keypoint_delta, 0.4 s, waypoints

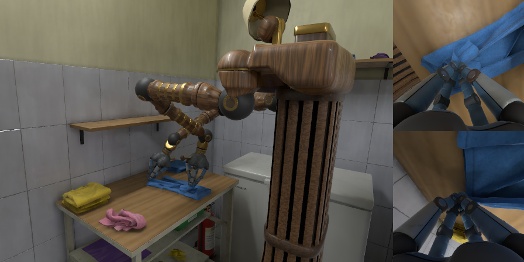R -272 542 1381, -51 86 -2, 9 3 -100, 2, tips 0 -9 182, 12 -1 184, -1 12 185, -10 1 184. L -12 521 1255, -24 97 1, -95 -23 21, 3, tips 0 9 183, 12 0 184, -1 -14 184, -10 -2 184. Base. Camera 592, 0 17 98, 100 -3 0

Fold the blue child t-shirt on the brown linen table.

R498502502500500496500500504t500511494i485501493m501483492r515499493 L513521516499499496489497496t500487494i484500492m501516491r514502493 B499500500
